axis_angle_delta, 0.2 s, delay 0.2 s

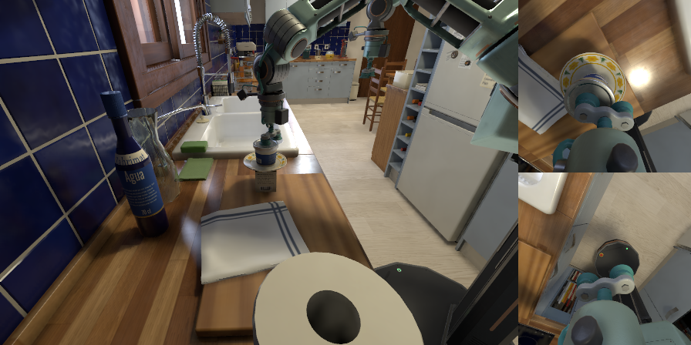R 457 39 287, 0 0 -100, 0 -100 0, 40. L 536 440 156, 0 0 -100, 0 -100 0, 0. Camera 135 896 410, 61 -62 -50, -72 -69 -2

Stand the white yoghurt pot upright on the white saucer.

right position: 0.0 0.0 0.0
left position: 0.0 0.0 0.0; gripper: 4.0
